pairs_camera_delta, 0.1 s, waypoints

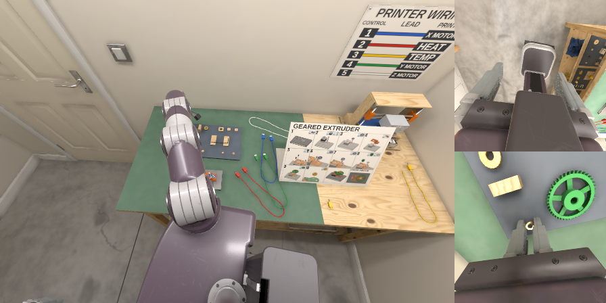R -226 -130 1053, 1 52 85, -18 84 -51, 15. L -466 441 463, 0 53 85, 18 -84 52, 94. Base. Head -79 58. Camera 1699, 0 -53 -85

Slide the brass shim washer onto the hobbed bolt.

R: position x=+0 y=-1 z=+1 rotation rx=-0.1 ry=-0.5 rz=+0.3 grip=-1 | L: position x=+0 y=+0 z=+0 rotation rx=+0.1 ry=+0.0 rz=+0.0 | base forward=+0 left=+0 turn_left=+0.0
